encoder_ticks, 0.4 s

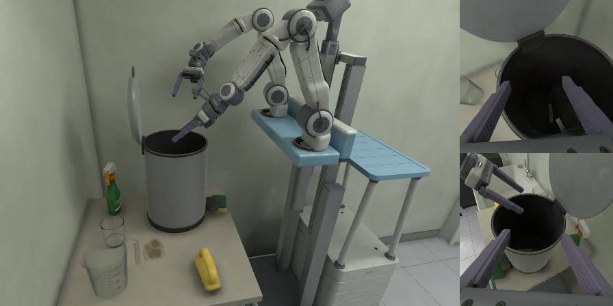R joints 12 12 115 65 57 67, 720 -89 490, 38 70 -60, 87 -49 -2, 80. L joints -3 15 130 125 18 39, 758 99 395, 67 -28 -68, -39 -92 0, 80. Torso joints 968. Camera 839 1065 792, -25 -87 -43, -97 24 6
2186,2183,3358,2793,2699,2813,80,2012,2217,3530,3474,2249,2495,80,968

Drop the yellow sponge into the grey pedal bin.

2231,2310,3526,2906,2661,2458,80,2117,2129,3575,3343,2248,2618,80,968
